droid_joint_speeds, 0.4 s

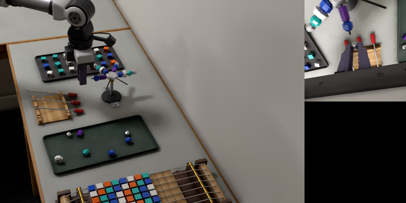R joints -62 90 91 110 90 89 -37, 707 61 92, 0 0 -100, -19 -98 0, 12. Torso joints 643. Base. Camera 280 -969 930, 43 64 -64, 86 -50 7

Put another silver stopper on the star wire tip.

[0.06, 0.00, 0.00, -0.09, 0.00, 0.00, 0.04, 1.00, 0.000, 0.000, 0.000, 0.000]
